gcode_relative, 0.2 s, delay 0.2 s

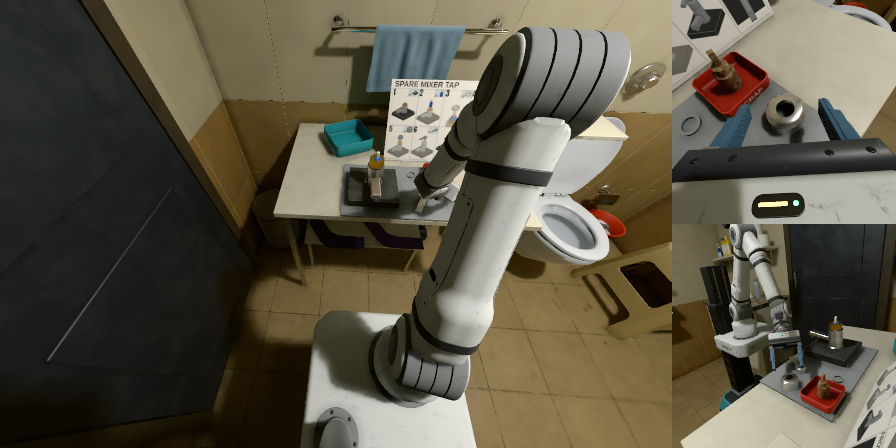R 584 -199 75, 57 -58 -58, -72 -69 -1, 80. Base. Camera -3 155 622, 59 4 -80, 7 -100 0

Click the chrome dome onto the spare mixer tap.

G91 G1 X6.4 Y-6.3 Z-16.6
